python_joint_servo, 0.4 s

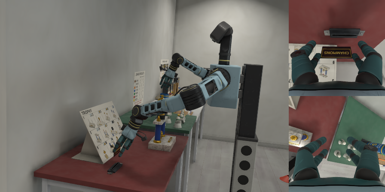R joints 49 76 -28 125 73 -99 107, 455 -344 365, 41 -11 -91, 33 -91 26, 48, tips 19 -32 131, 19 32 131, -19 33 131, -19 -33 131. L joints 53 71 -77 99 -122 49 129, 517 367 97, 41 0 -91, 0 100 0, 101, tips 19 59 131, 19 -59 131, -19 -51 130, -19 50 131. Torso joints 730. Base. Camera 57 1757 587, 25 -96 -14, -96 -26 6
right.servo_j([0.852, 1.332, -0.491, 2.190, 1.281, -1.724, 1.862])
right.gripper.move(0.048)
right.move_thumb(0.019, -0.032, 0.131)
right.move_index(0.019, 0.032, 0.131)
right.move_middle(-0.019, 0.033, 0.131)
right.move_ring(-0.019, -0.033, 0.131)
left.servo_j([0.918, 1.232, -1.351, 1.735, -2.136, 0.863, 2.245])
left.gripper.move(0.101)
left.move_thumb(0.019, 0.059, 0.131)
left.move_index(0.019, -0.059, 0.131)
left.move_middle(-0.019, -0.051, 0.130)
left.move_ring(-0.019, 0.050, 0.131)
torso.move(0.730)
base.move(0.000, 0.000, 0.000)

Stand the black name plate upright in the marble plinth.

right.gripper.move(0.049)
right.move_thumb(0.019, -0.033, 0.131)
left.servo_j([0.941, 1.232, -1.327, 1.805, -2.155, 0.930, 2.305])
left.gripper.move(0.102)
left.move_thumb(0.019, 0.059, 0.132)
left.move_index(0.019, -0.058, 0.131)
left.move_middle(-0.019, -0.035, 0.132)
left.move_ring(-0.019, 0.033, 0.131)
